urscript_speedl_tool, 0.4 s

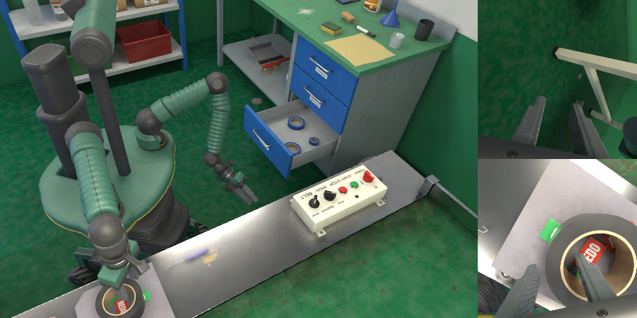R -260 937 437, 0 100 0, -27 0 -96, 49. L 98 1293 1001, 68 66 -32, 60 -75 -28, 33. Base. Camera 1567, 2 72 70, 100 -3 0

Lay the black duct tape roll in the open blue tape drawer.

speedl(in_tool([0.000, -0.001, 0.001, 0.00, 0.00, 0.00]), a=5) # right
rq_move(234) # right
speedl(in_tool([0.000, 0.000, 0.000, 0.00, 0.00, 0.00]), a=5) # left
rq_move(179) # left
set_base([0.000, 0.000, 0.000])
